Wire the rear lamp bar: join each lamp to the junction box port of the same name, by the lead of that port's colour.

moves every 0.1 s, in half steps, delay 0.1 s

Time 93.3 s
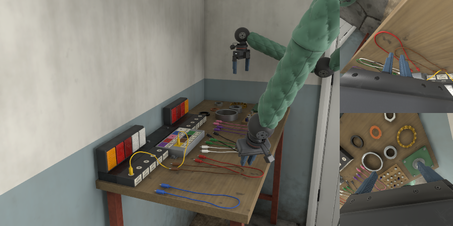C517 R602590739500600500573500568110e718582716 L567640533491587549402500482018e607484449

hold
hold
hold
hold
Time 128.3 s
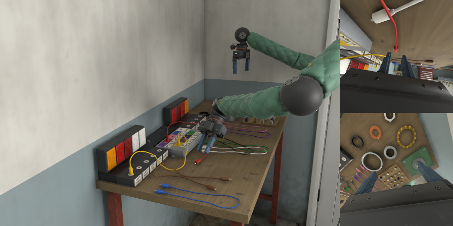C517 R602590739500600500573500568110e718582716 L528640564456572445578499437028e596561481

hold
hold
hold
hold
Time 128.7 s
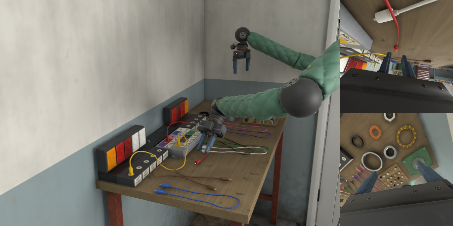C517 R602590739500600500573500568110e718582716 L528640564456570444579500439028e596562482

L502498500
L500498500
hold
hold
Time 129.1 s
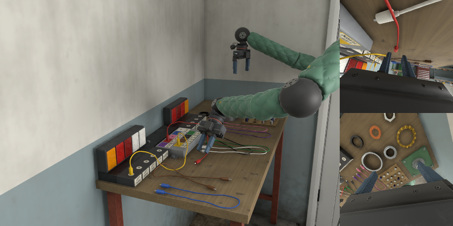C517 R602590739500600500573500568110e718582716 L528640564456570444579500439028e596562482

L489510487
L476526473
L476532471
L485528479
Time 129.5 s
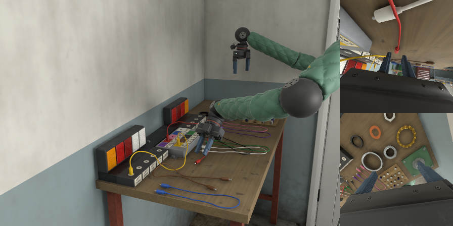C517 R602590739500600500573500568110e718582716 L525643561456570444579500439028e596562482

L493520486
L500510494
hold
hold
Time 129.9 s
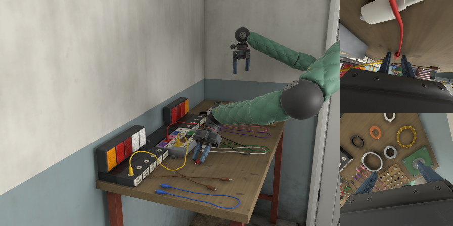C517 R602590739500600500573500568110e718582716 L523649558456570444579500439028e597563482

L502496500500500500472
hold
hold
hold
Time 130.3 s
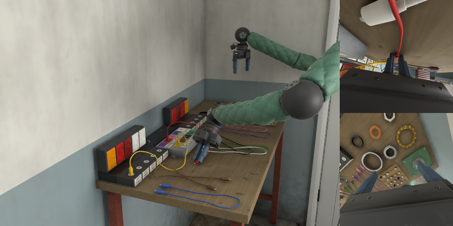C517 R602590739500600500573500568110e718582716 L523649558456570444579500439013e597563482

hold
hold
L504464500
L502432498504498504500
L498402496519490515500
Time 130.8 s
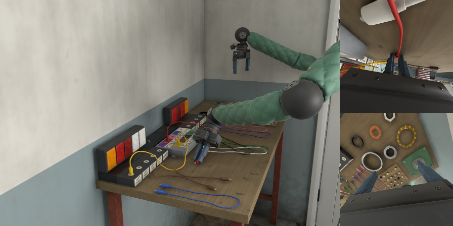C517 R602590739500600500573500568110e718582716 L523647559456570444579500439012e597562481

L497396490534480524500
L488402471542474529500
L477414453548470531500
L468440446550470529500
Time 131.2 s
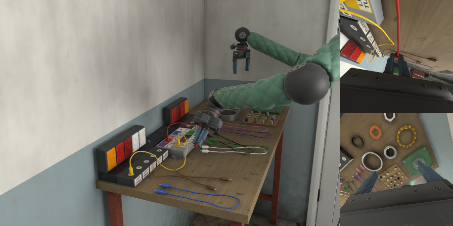C517 R602590739500600500573500568110e718582716 L521627556452574453584524451012e596546471

L462464446548472525500
L458478445546474523500
L443482450554468523500
L425482457562464522500
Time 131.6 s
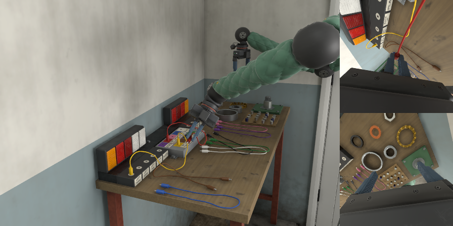C517 R602590739500600500573500568110e718582716 L513619545445577469583552482012e595517461

L410484468569460520500
L405486482573460517500
L401490488575460513500
L401490490575460509500
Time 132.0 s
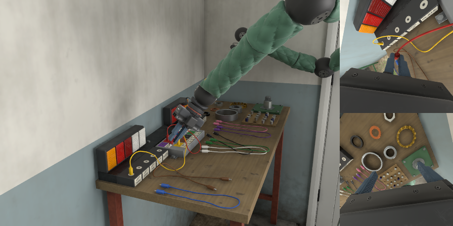C517 R602590739500600500573500568110e718582716 L495617539439579490573560531012e591494465

L401492492572462503500
L397496493572462499500
L405518492568466498500
L419542493560470496500
